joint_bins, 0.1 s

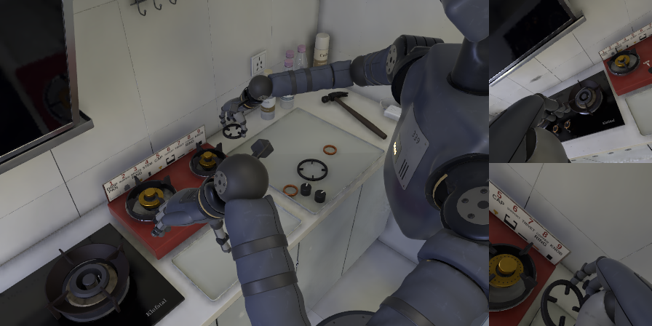R joints 6 58 -15 95 26 -63 57, 508 -499 168, 0 -1 -100, 82 -58 1, 47, tips 15 4 124, 15 88 125, 6 45 63, -10 42 56, -22 42 51. L joints 63 46 -46 123 61 -91 38, 494 150 436, 0 0 -100, -91 41 0, 96, tips 15 12 123, 21 -106 124, 4 -106 125, -13 -107 122, -28 -104 102. Torso joints 874. Base. Camera 357 603 1026, 8 -73 -67, -100 -8 -3

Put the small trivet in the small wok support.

137 125 122 123 134 134 112 86 128 128 128 128 128 128 128 128 128 128 128 128 128 128 128 128 128 128 128 128 128 128 255 128 128 128 128 128 128 128 128 128 128 128 128 128 128 128 128 128 128 128
